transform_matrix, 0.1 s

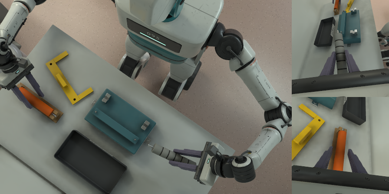R 525 -322 47, 39 51 -77, 92 -13 38, 55. L 473 258 154, 22 -67 -71, -97 -7 -23, 33. Base. Camera 498 146 1295, -15 -7 -99, -46 89 1
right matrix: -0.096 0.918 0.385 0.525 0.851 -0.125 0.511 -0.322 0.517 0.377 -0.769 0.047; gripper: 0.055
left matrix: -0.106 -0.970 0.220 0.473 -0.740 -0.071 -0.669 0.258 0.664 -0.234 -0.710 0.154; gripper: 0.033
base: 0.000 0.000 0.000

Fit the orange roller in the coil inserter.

right matrix: -0.096 0.917 0.387 0.530 0.851 -0.126 0.510 -0.320 0.517 0.378 -0.768 0.037
left matrix: -0.107 -0.970 0.221 0.472 -0.739 -0.071 -0.670 0.259 0.665 -0.234 -0.709 0.155; gripper: 0.000
